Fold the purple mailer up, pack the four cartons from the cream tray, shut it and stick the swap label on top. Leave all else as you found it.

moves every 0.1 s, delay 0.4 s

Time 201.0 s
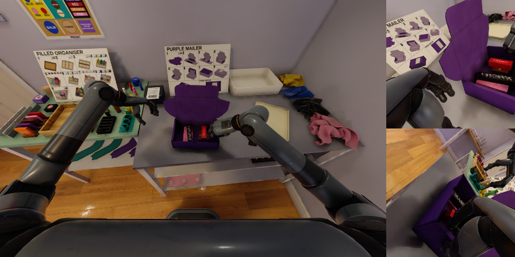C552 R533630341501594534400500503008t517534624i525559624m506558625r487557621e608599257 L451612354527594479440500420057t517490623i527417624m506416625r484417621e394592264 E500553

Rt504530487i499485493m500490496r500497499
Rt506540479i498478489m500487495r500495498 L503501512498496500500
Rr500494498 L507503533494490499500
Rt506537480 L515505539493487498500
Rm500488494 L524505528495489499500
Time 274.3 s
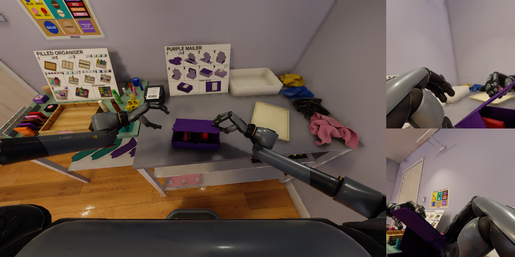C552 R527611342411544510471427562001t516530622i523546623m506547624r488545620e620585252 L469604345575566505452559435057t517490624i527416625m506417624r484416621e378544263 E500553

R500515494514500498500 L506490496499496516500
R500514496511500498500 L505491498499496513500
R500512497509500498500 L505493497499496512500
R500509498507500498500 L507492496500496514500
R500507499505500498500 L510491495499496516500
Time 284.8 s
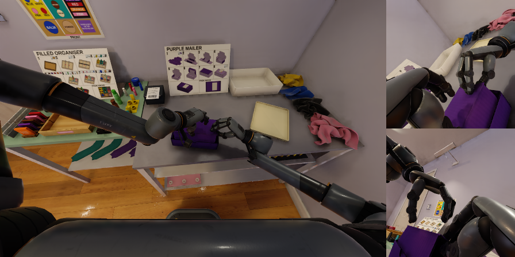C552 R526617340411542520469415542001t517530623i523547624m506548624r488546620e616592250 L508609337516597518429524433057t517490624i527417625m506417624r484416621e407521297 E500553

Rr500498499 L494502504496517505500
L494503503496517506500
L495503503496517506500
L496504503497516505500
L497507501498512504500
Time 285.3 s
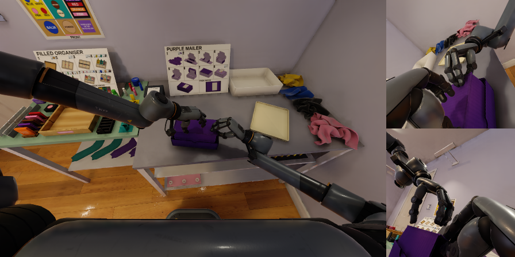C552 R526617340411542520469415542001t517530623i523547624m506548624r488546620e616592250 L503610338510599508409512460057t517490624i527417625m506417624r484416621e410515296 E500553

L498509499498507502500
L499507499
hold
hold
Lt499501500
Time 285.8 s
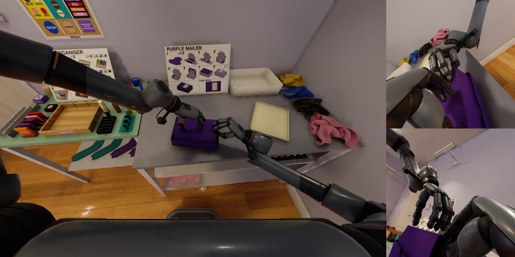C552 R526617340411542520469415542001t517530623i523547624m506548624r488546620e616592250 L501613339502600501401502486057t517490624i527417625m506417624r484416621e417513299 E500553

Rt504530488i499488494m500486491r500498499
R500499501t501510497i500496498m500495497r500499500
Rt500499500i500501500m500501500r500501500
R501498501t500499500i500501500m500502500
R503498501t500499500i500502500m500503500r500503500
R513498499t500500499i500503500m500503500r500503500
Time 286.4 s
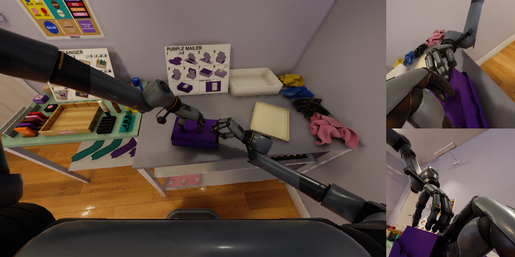C552 R526618340412542520469415542002t516529623i523547623m506548624r487546620e616593250 L501614339501600500401501487056t517490624i527417625m506417624r484416621e417513300 E500553

R524498497t501498499i501508500m500507500r499508500
R529499496t501498500i501514501m500514500r499513501 Lt500502500
R529499497500500499500t501499500r499510500
R528497498498500496500t500502501i501508501r499509501
R525495501497500492500t500505501i500504501 L499501499
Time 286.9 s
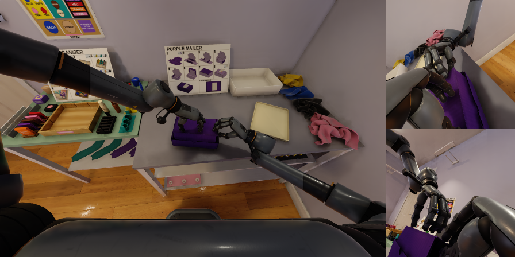C552 R532617339412543519468415542010t516525623i524550623m506552624r487550620e618589249 L500614339501600500401501487056t516490624i527417625m506417624r484416621e417513300 E500553

R517493504495499487500t500505500 L499505498t501502500
R509492506493499484500t500505500i500501500 L499510497
R504491508493499483500 L499511497
R502491508493499483500 L499511496500500500500
R501491508493499483500 L500511497t501501500
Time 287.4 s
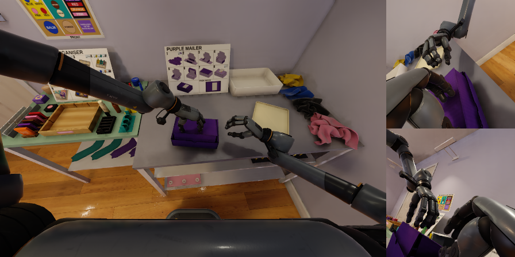C552 R546615339418554517458422546021t517527624i525564625m506564624r486564621e625577247 L500615338502600500401502487057t516490624i527417625m506417624r484416621e417514300 E500553

R501491508493499483500 L500511497
R500491508493500483500 L500508498
R500491508494500483500 L500507499t501500500
R500491508494499484500 L500506500t501499500
R500492509493499484500 L499506500
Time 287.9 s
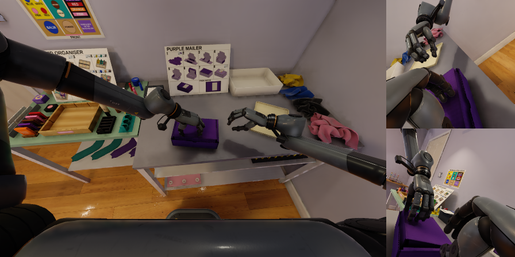C552 R548611343440580506435447554018t517530623i525564625m506564624r486564621e628559255 L500621337501600500401501487058t517491624i527417625m506417624r484416621e416518302 E500553

R500492508493499483500 L499506499
R499492508493499483500 L500506499t500499500
R499492508493499483500 Lt500499500
R499493508493499484500
R500495505496500490500
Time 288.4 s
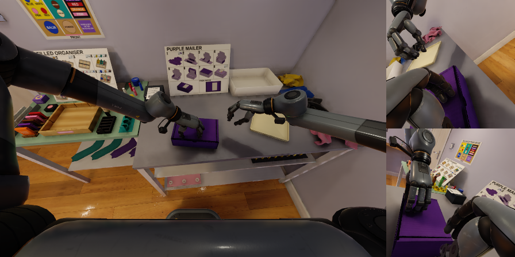C552 R549608347468595495422477559018t517530623i525564625m506564624r486564621e626545265 L500624336501600500401501487058t517491623i527417625m506417624r484416621e416520302 E500553

hold
hold
hold
hold
hold
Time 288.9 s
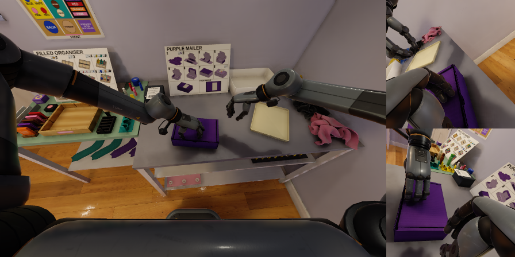C552 R550605350489598486420500560018t517530623i525564625m506564624r486564621e622540274 L500625336502600500401502487057t517490623i527417625m506417624r484416621e416521302 E500553

hold
R499500500
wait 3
L499485500t499494500i499506500m500505500r500505500
L496471502501498499500t499488500i499511500m500511500r501511500
L488472507503492495500t500488500i499512500m500512500r501512499
L480482512504488492500t501495500i500502500m500501500r501506499
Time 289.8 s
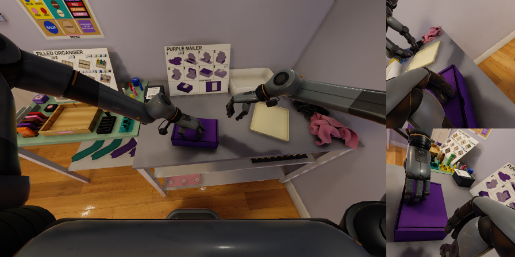C552 R550605350489598486420500560018t517530623i525564625m506564624r486564621e622540274 L500625336502600500401502487057t517490623i527417625m506416624r484416621e416521303 E500553

L475490515505486491500t502483496i499509498m500504499r500504500
R499500500 L475494516505485490500t500499500i500502500m500502500
L476496515505484490500t500492498i499507499m500505499
L476496515505485491500t501481494i499513497m500508498
L476495515505485491500t499504501i500498500m500500501
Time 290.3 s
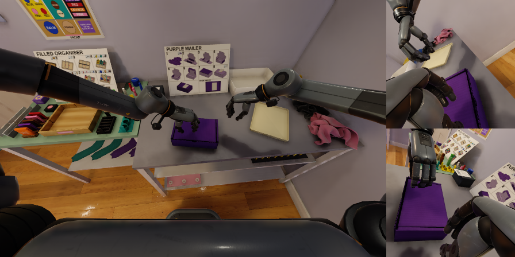C552 R550605350489598486420499560018t517530623i525564625m506564624r486564621e622540274 L494614340510599506404511475036t517479623i526427625m506426625r485428621e402520293 E500553

L475496515506485490500m500498501
L475497515506485491500t499515504i501491502
L477497514506485491500
L480497515506485491500
L480498516507484492500
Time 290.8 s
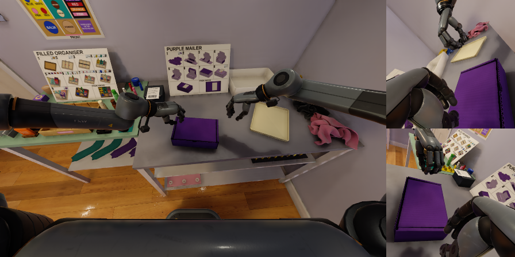C552 R550605350489598486420499560018t517530623i525564625m506564624r486564621e622540274 L482611349524595520419531450017t517467621i525435623m506432624r485429621e385539277 E500553

L483498517509484493500
L484499518509484494500e502543482
L485500519510485494500e506542485
L488501520510485495500e511546487
L489502519510484496500e516547489
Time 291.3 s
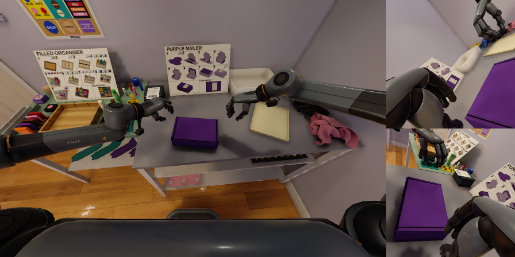C552 R550605350489598486420499560018t517530623i525564625m506564624r486564621e622540274 L470609358530587539442549435031t517477624i526430624m506429624r485429621e379561262 E500553

L490502519511484497500
L490502519511484497500
L490502520511484497500
L490502520511484497500
L490502520510485497500e532534499
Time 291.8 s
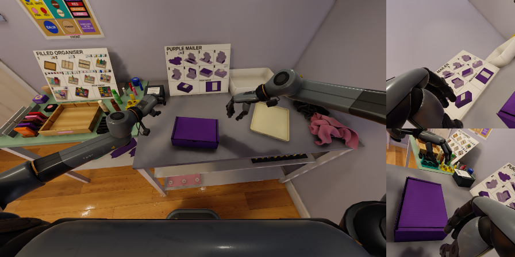C552 R550605350489598486420500560018t517530623i525564625m506564624r486564621e622540274 L461609369522575562467565432031t517477624i526430624m506429624r485429621e386584256 E500553

L489502520510485497500e531527503
L489503521510485497500e530522507
L486511522509486497500e524514512
L482518524508489498500
L482521521505494499500
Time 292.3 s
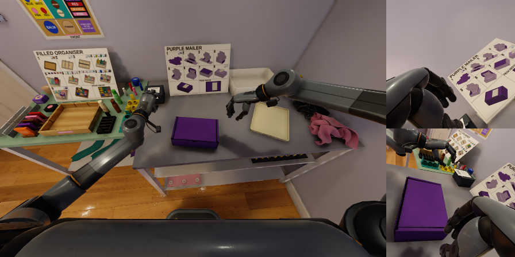C552 R550605350489598486420500560018t517530623i525564625m506564624r486564621e622540274 L455609381505561579491579440031t517477624i526430624m506429624r485429621e402605254 E500553

L484522516
L486523513
L486521512
L491513508
L497504503
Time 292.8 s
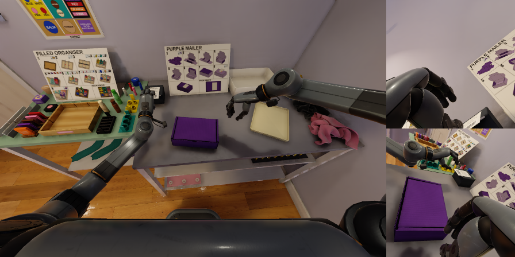C552 R550605350489598486420500560018t517530623i525564625m506564624r486564621e622540273 L446617393491550586505587451031t517477624i526430624m506429624r485429621e410607261 E500553

hold
L500500499
L500500501
L499500508
L499500516500501500500
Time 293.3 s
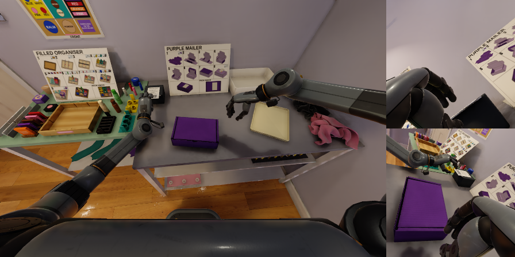C552 R550605350489598486420500560018t517530623i525564625m506564624r486564621e622540274 L441624397491550586505587451031t517477624i526430624m506429624r485429621e409605265 E500553

L499500518
L498499515
L498499513
L498499512
L499500507
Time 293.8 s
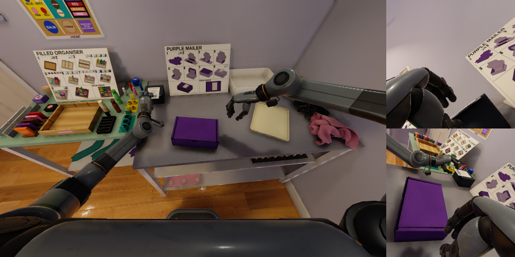C552 R550605350489598486420500560018t517530623i525564625m506564624r486564621e622540274 L441624402492550586505587450031t517477624i526430624m506429624r485429621e410603270 E500553

L500500502
L500500500
hold
Lt500496500i500502500m500502500r500503500
Lt500493500i500504500m500505500r501506500
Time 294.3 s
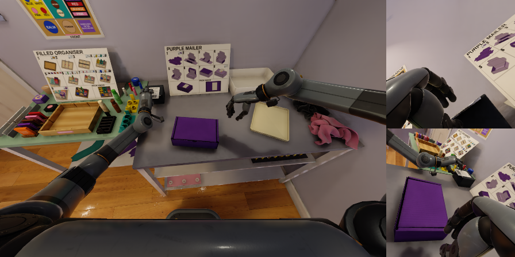C552 R550605350489598486420500560018t517530623i525564625m506564624r486564621e622540274 L440624408492550586504587450031t517477624i526430624m506429624r485429621e412602275 E500553

Li500504500
Lt500495500i500504500m500505500r501506500
Lt500495500i500504500m500505500r501506500
Lt500495500i500504500m500505500r501506500
Lt500495500i500504500m500505500r501506500
Lt500495500i500504500m500505500r501506500
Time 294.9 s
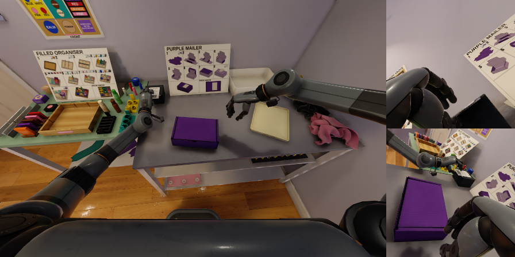C552 R550605350489598486420500560018t517530623i525564625m506564624r486564621e622540274 L440624408492550586505587450021t517471624i525433624m506434624r486435621e412602275 E500553

Lt500495500i500505500m500505500r501506500
Lt500495500i500505500m500505500r500505499
Lt500495500i500505500m500505500
Lt500496500i500505500m500505500
Lt500499499i500505500m500501500r500501500
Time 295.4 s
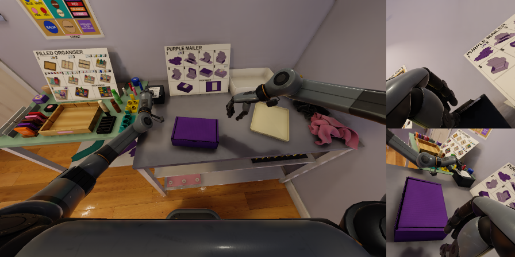C552 R550605350489598486420500560018t517530623i525564625m506564624r486564621e622540274 L440624408492550586505587450007t517464624i525439625m506441625r487444622e412602275 E500553

Lt500495498i500501499m500501499
Lt501488496i500503498m500502498
Lt502483494i500506497m500504498r500503499
Lt502483494i499507497m500505498
Lr500504498
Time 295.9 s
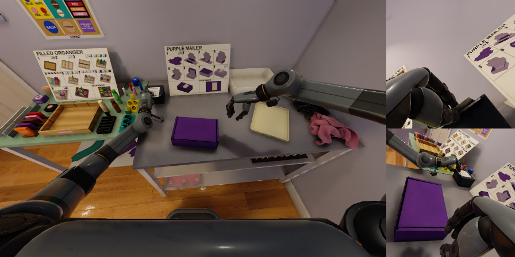C552 R550605350489598486420500560018t517530623i525564625m506564624r486564621e622540274 L440624408492550586504587450000t517461624i524446625m506446625r487447621e412602275 E500553

Lm500506497
hold
hold
L500501499
hold
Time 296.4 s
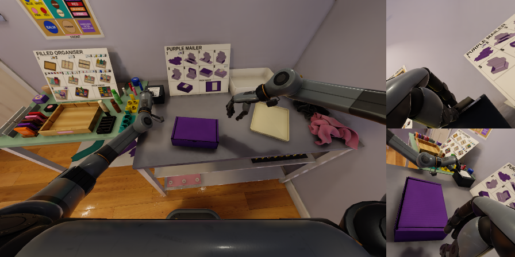C552 R550605350489598486420500560018t517530623i525564625m506564624r486564621e622540274 L440624408492550586504587450000t516459623i524446624m506446625r487447621e412602275 E500553

hold
hold
L500496498
L500492498
L501490496
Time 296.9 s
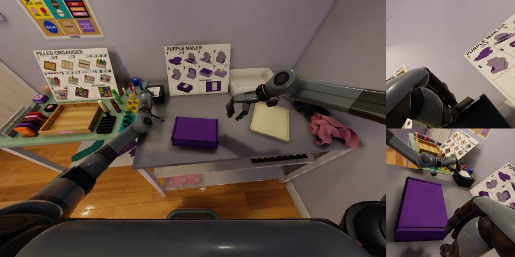C552 R550605350489598486420500560018t517530623i525564625m506564624r486564621e622540274 L440624408492550586504587450000t516459623i524446624m506446624r487447621e412602275 E500553

L501487495
L500485495
L500483493
L501480491
L502478489
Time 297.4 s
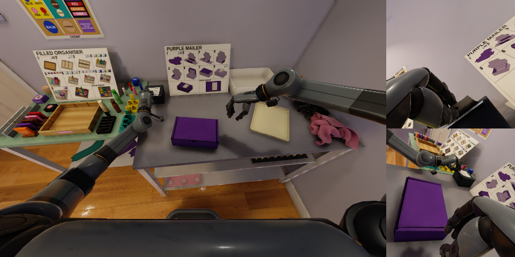C552 R550605350489598486420500560018t517530623i525564625m506564624r486564621e622540274 L440621407492550586504587450000t516458623i524446624m506446625r487450620e411602273 E500553

L504474486
L508472482
L515472477500500500500
L522474473500501500500
L530484471499502500500e501506486
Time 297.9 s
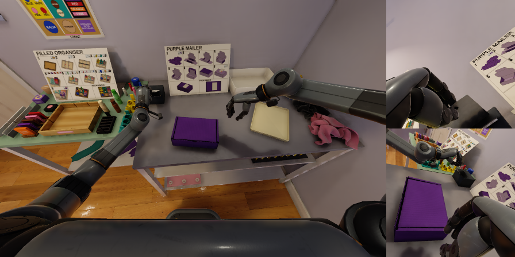C552 R550605350489598486420500560018t517530623i525564625m506564624r486564621e622540274 L441611402492550586504587450000t516458623i524445624m506446625r487451620e409605266 E500553

L536494470499503500500e503506487
L538499469499503500500e506508487
L538500469499503500500e508508488
L538500470498503500500e509508490
L539500470498504500500e510508491
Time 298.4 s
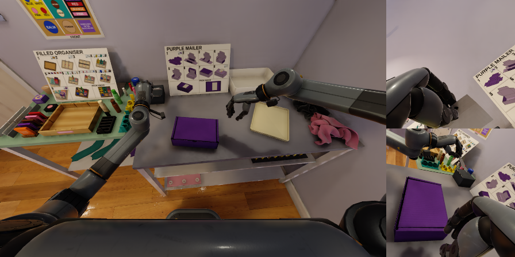C552 R550605350489598486420500560018t517530623i525564625m506564624r486564621e622540274 L453599388494551586503586449000t516458623i524445624m506446625r487451620e410609258 E500553

L539500470498504500500e511508491
L538501470498503500500e513508491
L538501470499503500500t503486495i499508497m500507497r500499500e514508492
L538500469499504500500e514508493
L538500469498504500500e515507493
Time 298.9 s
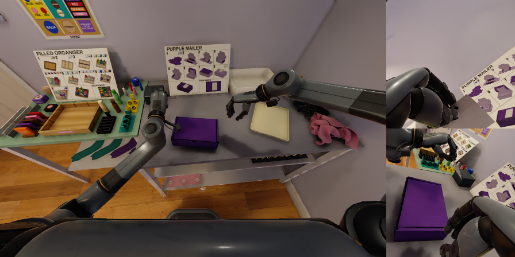C552 R550605350489598486420500560018t517530623i525564625m506564624r486564621e622540274 L474598371500554584500584446000t516458623i524445624m506446625r487451620e415613252 E500553

L538501471498504500500
L534503474498503500500
L527506478499503500500
L516508487
L505509496
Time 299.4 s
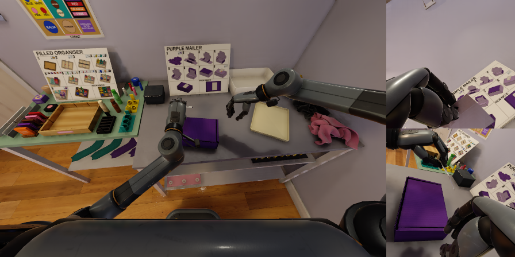C552 R550605350489598486420500560018t517530623i525564625m506564624r486564621e622540274 L496599354505556583496583444000t517458623i524445624m506446625r487450620e424618248 E500553

hold
L499502501
hold
hold
hold
